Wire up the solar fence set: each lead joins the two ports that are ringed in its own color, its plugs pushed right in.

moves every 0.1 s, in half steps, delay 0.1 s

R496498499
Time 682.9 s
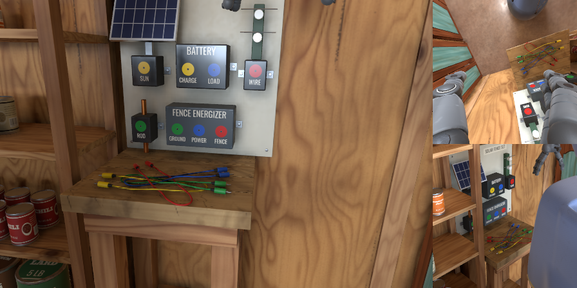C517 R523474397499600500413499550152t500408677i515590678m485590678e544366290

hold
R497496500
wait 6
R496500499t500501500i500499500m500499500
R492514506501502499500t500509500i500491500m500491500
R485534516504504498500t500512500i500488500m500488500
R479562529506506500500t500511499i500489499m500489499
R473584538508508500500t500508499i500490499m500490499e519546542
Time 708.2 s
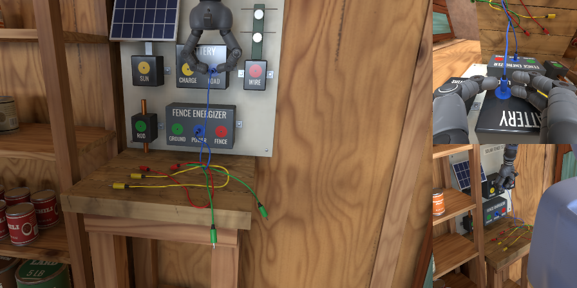C517 R493511459503598521401500513024t500476659i515522660m485522660e533396344

hold
hold
Rt500504500i500496500m500496500
Rt500505500i500495500m500495500
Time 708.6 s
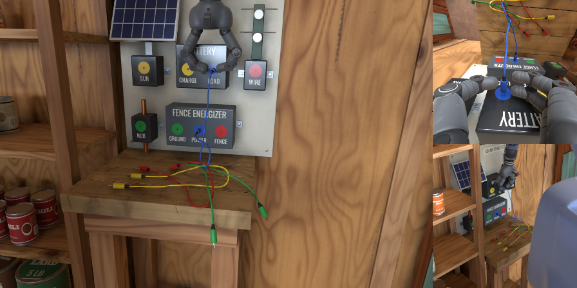C517 R493511458503598521401500513022t500477659i515521660m485522660e533396344

Ri500495500m500495500
Rt500503500i500495500m500495500
Rt500503500i500495500m500495500
Rt500503500i500495500m500495500
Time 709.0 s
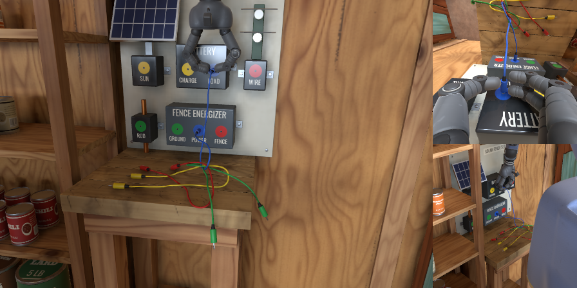C517 R493511458503598521401500513011t500482659i515515660m485515660e533396344

Rt500504500i500495500m500495500
Rt500504500i500495500m500495500
Rt500499500i500495500m500500499
Rt500503498i500498499m500496498
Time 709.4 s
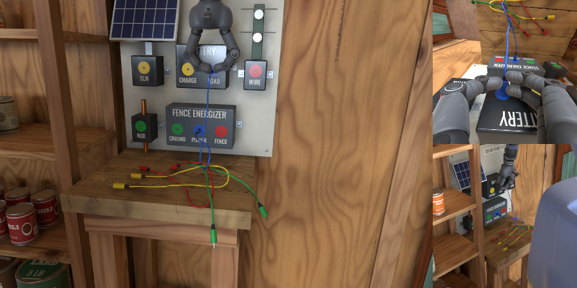C517 R493511458503598521401500513005t500484660i515509660m485513661e533396344

Rt500510494i500494496m500491495
Rt500516489i500490493m500486492
Rt500518488i500488492m500485491
R496498499t500519488i500486492m500483491
hold
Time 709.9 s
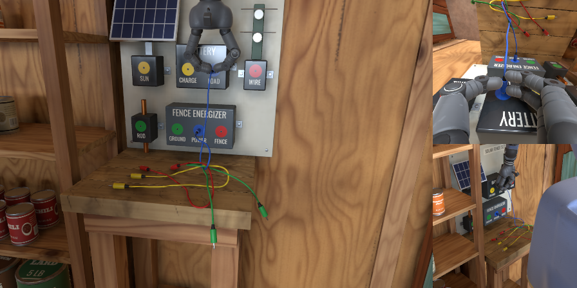C517 R493511458503598521401500513004t500484659i515509660m485513660e534396344

hold
Rt500520487i500486491
hold
R496498502
R497498506501500499500
R498498509
R498498514
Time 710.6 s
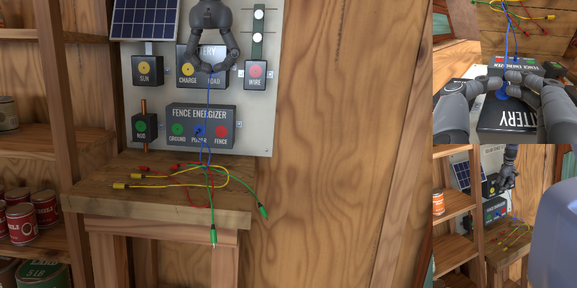C517 R493511458503598521401500514004t500484659i515509660m485513661e533396344

R499498518
R500498521
R499498518
R499498516
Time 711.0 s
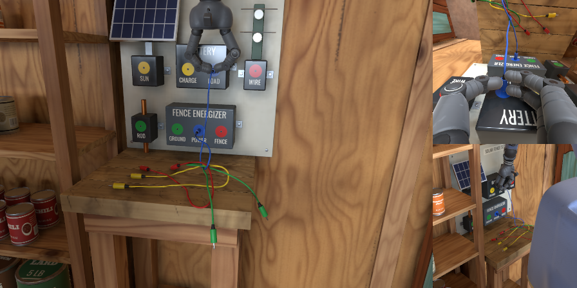C517 R493511460503598521401500514004t500485659i515509660m485513661e532397346

hold
R497498506
R497498500
R496498496
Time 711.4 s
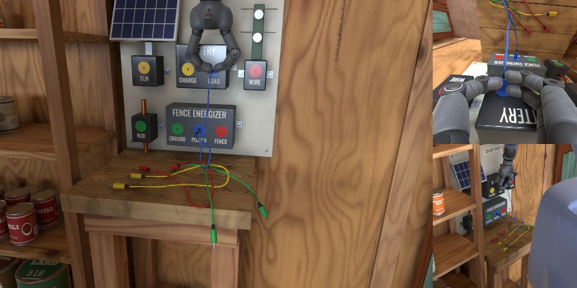C517 R493511461503598522401500513004t500485659i515509660m485513661e532397345

R494498492
R494498492
hold
hold
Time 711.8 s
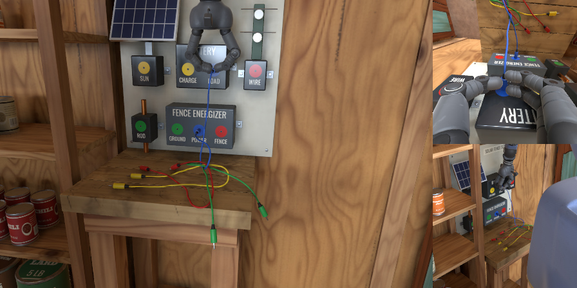C517 R493511461503598522401500513004t500484660i515509660m485513661e533397345

R494498495
R496498496t500512492i500494494m500490493
Rt500499498i500506498m500503497
Rt500491499i500513500m500511499
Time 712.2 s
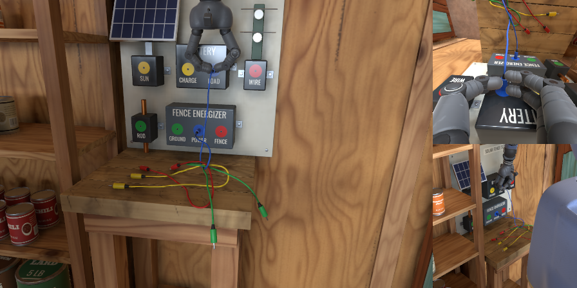C517 R493511460503598522401500513004t500484659i515509660m485513661e533397345

Rt500489500i500515501m500512500
Rt500490500
Rt500496500i500505500m500503500
R496496499t500499500i500501500
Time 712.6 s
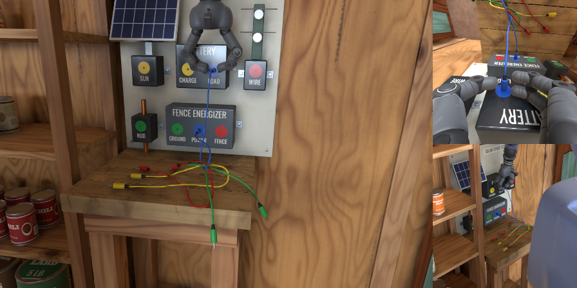C517 R493511460503598522401500513028t500474658i515524660m485524660e533397345

R495480493t500501500
R491462483
R467448468500498500500
R440446456497494500500e491466486
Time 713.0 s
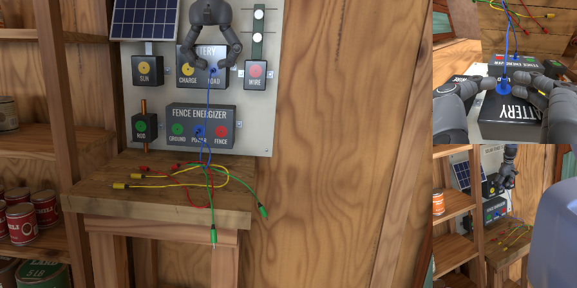C517 R492506458503598522401500513028t500474658i515524660m485524660e534393342

R420460451491482498500e472462504
R412482455483470495500
R419524461478462494500
R434562472478460494500
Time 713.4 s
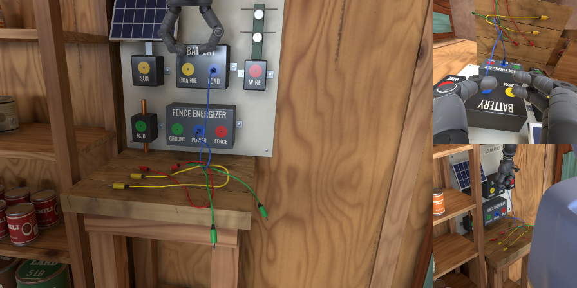C517 R475500448503599515400503497027t500474658i515524660m485524660e526387345

R455590481478460491500e452528565
R474598490480460490500e449532568
R483602495481462488500e448540569
R487602496482462487500e447544568
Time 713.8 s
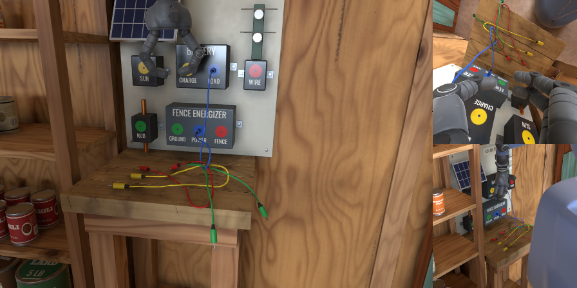C517 R468520444507600501406507467027t500474658i515524660m485524660e516393359

R491604498484460485500e442546566
R494602500487460485500e436544564
R494604500488462484500
R494602500489462482500
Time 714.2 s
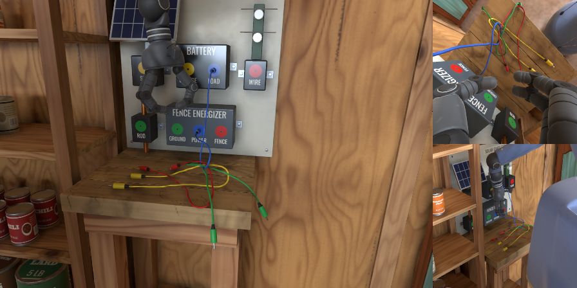C517 R467542443518598493420510440027t500474658i515524660m485524660e502402372

R496600499491462481500
R496590499494466483500e451566548
R494566497497474486500e479568532
R496540499498484490500
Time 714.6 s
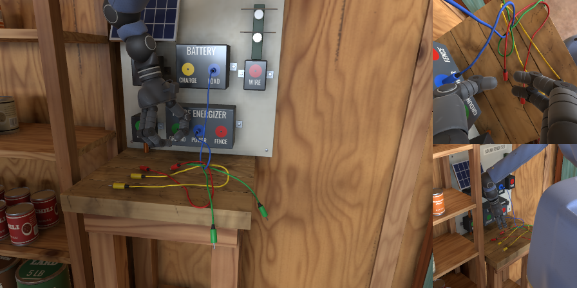C517 R466563443531595493440514421027t500474658i515524660m485524660e492415382

R499516499
R499502499501498499500
hold
hold
